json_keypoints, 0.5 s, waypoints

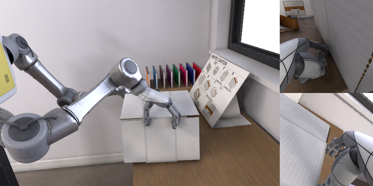R 773 -79 968, 0 1 -100, 99 -10 -1, 78, tips 11 4 134, 24 98 135, 7 98 135, -11 99 131. L 674 164 805, -7 -59 -80, -100 1 9, 0, tips 27 -86 101, 37 -116 132, 5 -43 70, -11 -40 63. Base. Camera 767 -741 1365, -8 92 -38, 99 5 -9
{"right": {"points": [773.8, -79.9, 1088.2, 724.6, -74.3, 968.5, 822.0, -84.1, 968.0], "thumb": [11.0, 3.8, 133.5], "index": [24.3, 97.7, 135.0], "middle": [6.5, 98.2, 135.2], "ring": [-11.5, 99.0, 131.5]}, "left": {"points": [683.3, 235.2, 901.6, 664.5, 164.3, 806.2, 684.4, 164.2, 804.4], "thumb": [27.3, -85.7, 101.2], "index": [37.2, -115.7, 131.7], "middle": [5.3, -43.3, 70.2], "ring": [-10.9, -40.3, 62.9]}, "base": [0.0, 0.0, 0.000]}

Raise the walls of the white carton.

{"right": {"points": [770.5, -17.1, 1064.3, 720.4, -11.1, 944.5, 820.1, -21.3, 944.2], "thumb": [10.9, 2.6, 134.6], "index": [25.2, 99.3, 136.0], "middle": [6.5, 98.3, 135.2], "ring": [-11.9, 99.4, 131.4]}, "left": {"points": [684.2, 240.5, 900.5, 664.7, 168.2, 806.2, 684.6, 167.8, 804.5], "thumb": [27.7, -85.6, 102.2], "index": [36.3, -119.7, 130.6], "middle": [5.6, -43.3, 69.4], "ring": [-10.9, -40.4, 62.9]}, "base": [0.0, 0.1, 0.000]}
